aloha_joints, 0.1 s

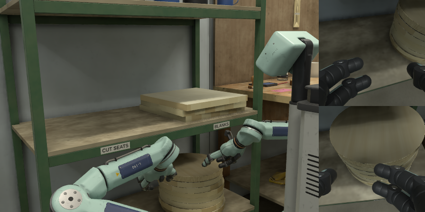R joints 60 59 115 143 -137 115 143, 509 -217 613, 71 -1 -70, -13 -98 -12, 58, tips 0 -68 176, 15 12 175, -15 12 174. L joints 60 58 114 142 -123 94 139, 502 143 612, 67 -24 -71, -22 -97 12, 64, tips 0 69 176, 15 -23 178, -15 -12 174. Torso joints 10. Camera -539 780 1162, 82 -53 -19, -55 -84 -3
[1.043, 1.005, 1.986, 2.486, -2.151, 1.637, 2.420, 0.42, 0.000, 0.069, 0.176, 0.015, -0.023, 0.178, -0.015, -0.012, 0.174, 1.051, 1.029, 2.012, 2.495, -2.389, 2.009, 2.497, 0.38, 0.000, -0.068, 0.176, 0.015, 0.012, 0.175, -0.015, 0.012, 0.174, 0.010]

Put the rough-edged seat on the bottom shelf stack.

done
